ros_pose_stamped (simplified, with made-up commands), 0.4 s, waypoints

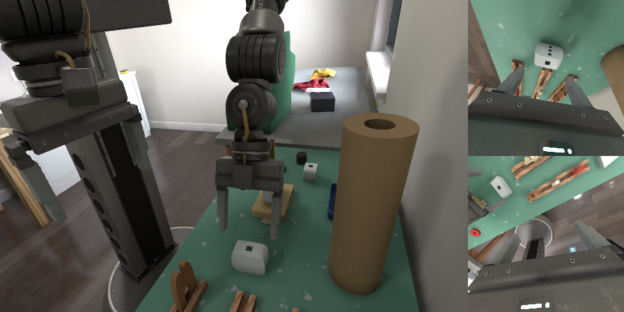R 416 -259 252, 0 0 -100, 0 -100 0, 110. L 524 -106 95, 12 -39 -91, 96 29 0, 82. Base. Camera 727 -376 422, -55 69 -48, 81 57 -10
right_pose: {position: {x: 0.4157, y: -0.2588, z: 0.2518}, orientation: {x: -1.000, y: 0.000, z: 0.000, w: 0.000}}
right_gripper: {position: 0.1100}
left_pose: {position: {x: 0.5237, y: -0.1058, z: 0.0949}, orientation: {x: 0.581, y: 0.787, z: -0.123, w: 0.166}}
left_gripper: {position: 0.0821}
base: {forward: 0.0000, left: 0.0000, turn_left: 0.000}

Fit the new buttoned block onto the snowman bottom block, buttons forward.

right_pose: {position: {x: 0.4157, y: -0.2584, z: 0.2517}, orientation: {x: -1.000, y: 0.000, z: 0.000, w: 0.000}}
left_pose: {position: {x: 0.5247, y: -0.1087, z: 0.0389}, orientation: {x: 0.582, y: 0.787, z: -0.123, w: 0.166}}
